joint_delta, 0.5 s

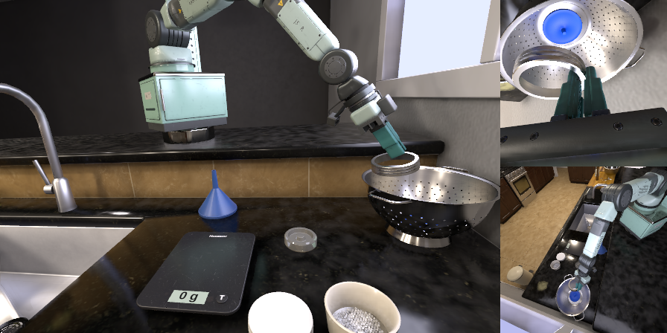R joints -8 77 15 66 -15 5 8, 675 198 187, 48 30 -83, -27 95 18, 9. Camera 909 -370 315, -78 56 -27, 60 80 -6

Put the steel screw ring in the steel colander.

R473611533312496572479491
